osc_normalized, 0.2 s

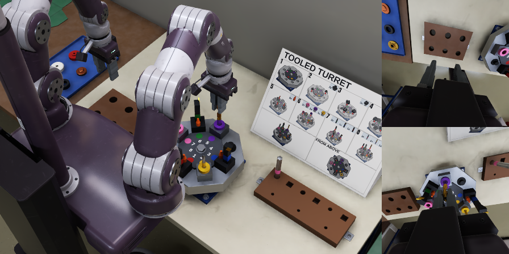R 461 -54 209, -1 -1 -100, 0 -100 1, 12. L 331 273 258, 0 0 -100, 1 -100 0, 45. Base. Camera -343 -682 1362, 46 43 -77, 64 -76 -4

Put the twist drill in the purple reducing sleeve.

[0.003, -0.001, 0.005, 0.000, 0.000, 0.000, 1.00, 0.000, 0.000, 0.000, 0.000, 0.000, 0.000, 0.05, 0.000, 0.000, 0.000]
